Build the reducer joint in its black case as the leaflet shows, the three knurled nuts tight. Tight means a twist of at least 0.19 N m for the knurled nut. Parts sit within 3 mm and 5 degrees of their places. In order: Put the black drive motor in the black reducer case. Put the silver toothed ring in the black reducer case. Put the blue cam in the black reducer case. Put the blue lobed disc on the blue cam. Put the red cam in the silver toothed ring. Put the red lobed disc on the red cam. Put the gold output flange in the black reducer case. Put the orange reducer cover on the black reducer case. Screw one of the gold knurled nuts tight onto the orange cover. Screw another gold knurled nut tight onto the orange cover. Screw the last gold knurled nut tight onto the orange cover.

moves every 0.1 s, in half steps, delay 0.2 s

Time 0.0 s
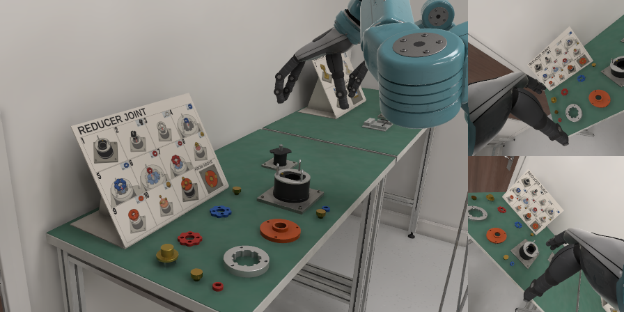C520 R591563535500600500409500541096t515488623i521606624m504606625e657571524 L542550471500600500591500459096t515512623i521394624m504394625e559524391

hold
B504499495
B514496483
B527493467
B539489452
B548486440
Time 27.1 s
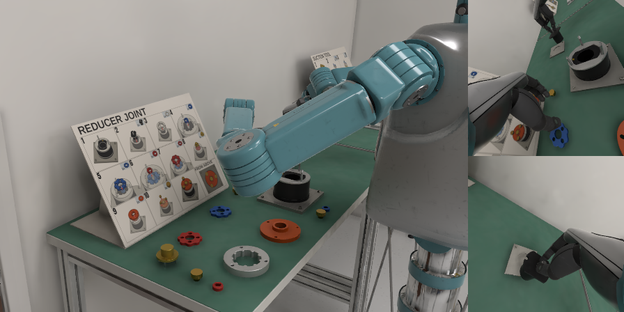C520 R553617615500600500444500583000t515535624i516554626m506545563e638561611 L511619539500600499503499400050t515486624i521421625m504421625e512572443

R475482465500522500500
R469476454500532500500
R464472447500536500500e427490461
R465472446500536500500
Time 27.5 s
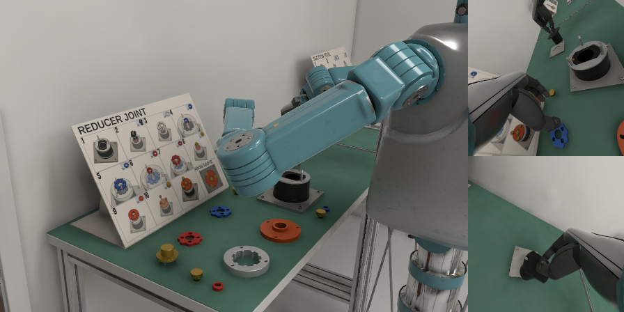C520 R548613609500600500458500591000t515535624i516554626m506545563e630562607 L511619539500600499503499400050t515486624i521421625m504421625e512572443

R469470444500538500500
R473470442500538500500
R477470442501538498500
R482472443501538498500e442478444
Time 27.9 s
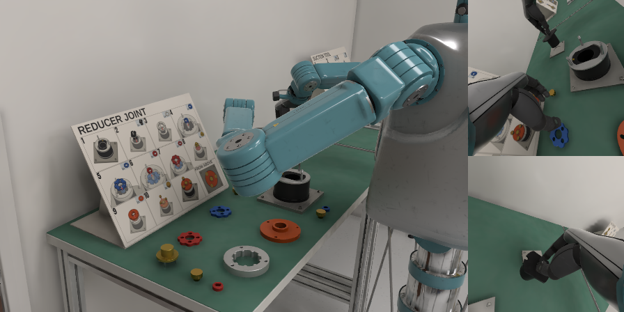C520 R541607597499600500484500599000t515535624i516554626m506545563e615560597 L511619539500600499503499400050t515486624i521421625m504421625e512572443

R487472442500536500500e447464450
R492470443500536500500e453458452
R499470443500538500500e458456456
R505470440500538500500e463446459
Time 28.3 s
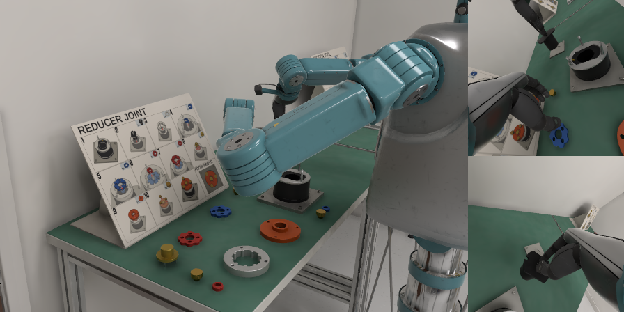C520 R538602586500600500508500600000t515535624i516554626m506545563e604554586 L511619539500600499503499400050t515486624i521421625m504421625e513572443

R515472440500536500500e468434465
R524472438498536499500e476430468
R530480440498538499500e480444469
R532488441500538497500e486460468
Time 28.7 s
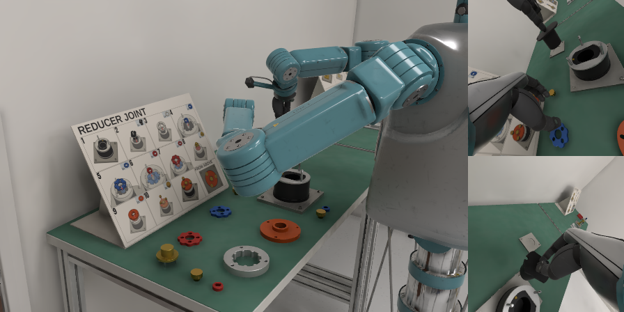C520 R540596574499600501535500594000t515535624i516554626m506545563e597541578 L511619539500600499503499400050t515486624i521421625m504421625e512572443

R527506448500532497500e488480469
R521524456498526499500e492504477
R516542470498518499500e494522484
R510550483498510499500e496536488
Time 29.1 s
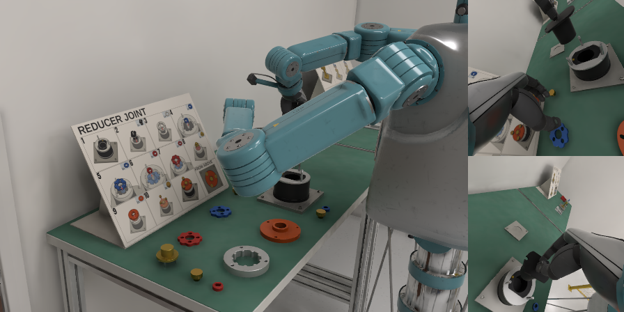C520 R546596562500600501557499582000t515535624i516554626m506545563e594537572 L511619539500600500503500400050t515486624i521421625m504421625e512572443

R503548492500506500500e502544494
R501542498e502542497
R500526500e502526497
hold
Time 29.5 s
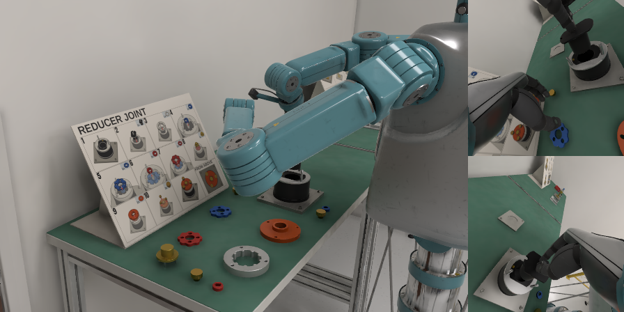C520 R548607559500600501563499577000t515535624i516554626m506545563e594545570 L511619539500600499503499400050t515486624i521421625m504421625e512572443

hold
hold
R500500500
hold
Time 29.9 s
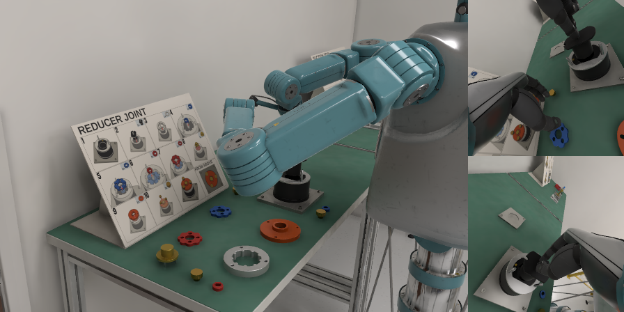C520 R548608559500600501563499577000t515535624i516554626m506545563e594546570 L511619539500600499503499400050t515486624i521421625m504421625e513572443

hold
R499502502502498497500
R496504502505498496500
R497510500505498496500
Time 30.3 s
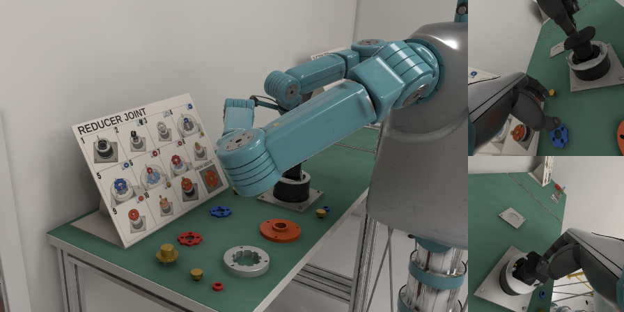C520 R548608559500600501563499578000t515535624i516554626m506545563e594546569 L511619539500600499503499400050t515486624i521421625m504421625e513572443

R500514500
R502522501
R502528501e504526498
R502530501e504532498
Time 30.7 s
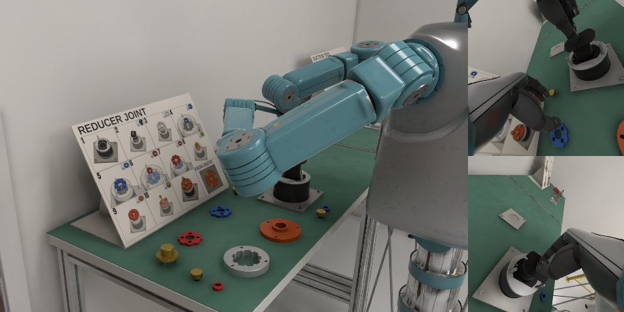C520 R548610559503600503562496578000t515535624i516554626m506545563e593548567 L511619539500600499503499400050t515486624i521421625m504421625e513572443

R502520501
hold
hold
R500500500t504512496i502488495
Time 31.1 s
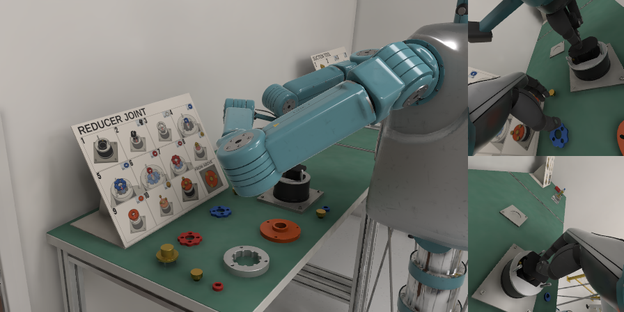C520 R548616559503600503562496578000t515535624i516554626m506545563e594552567 L511619539500600499503499400050t515486624i521421625m504421625e512572443

hold
hold
R500498500 L500498500
R500496500e497498508 Le496508499
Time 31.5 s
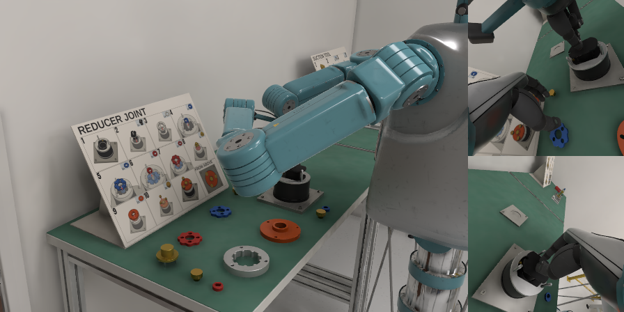C520 R548616559503600503562496578000t516535624i516554625m506545563e594553567 L511619539500600499503499400050t515486624i521421625m504421625e512572443

Re494498515 Le492516501
Re493500517 Le490522500
Re492500514 Le489520502
R500500500t501512496e494500513 Le489520502
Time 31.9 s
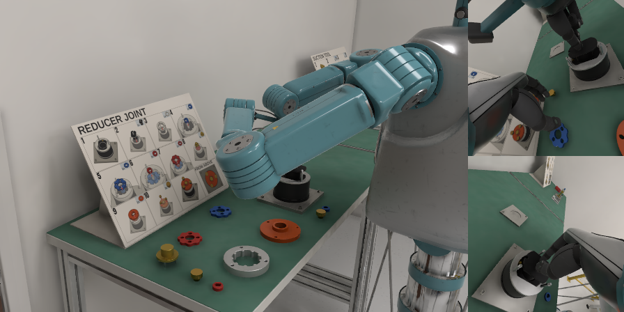C520 R548615559503600503562496578000t517535624i516554625m506545563e593552569 L511619539500600499503499400050t515486624i521421625m504421625e511575443

Re496502509 L500500500e492516501
L500502500e496510502
hold
hold
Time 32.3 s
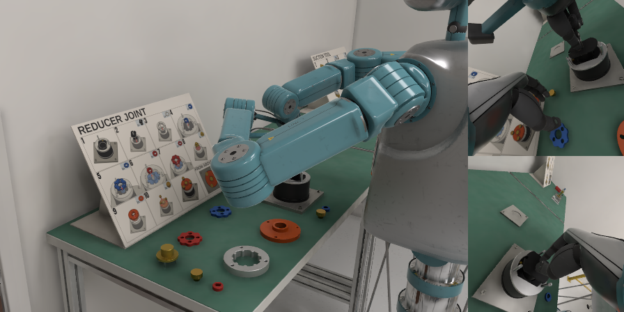C520 R548616560503600503562496578000t516535624i516554625m506545563e592553571 L511619539500600499503499400050t515486624i521421625m504421625e509578443

hold
hold
R500504500498498499500
R498508499498496499500
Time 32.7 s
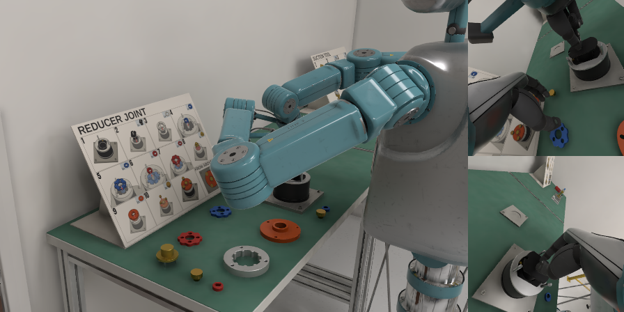C520 R548616559503600503562496578000t516535624i516554625m506545563e592553571 L511619539500600499503499400050t515486624i521421625m504421625e509578443

R498512499
R500516497
R500520500e503524500
R500522500
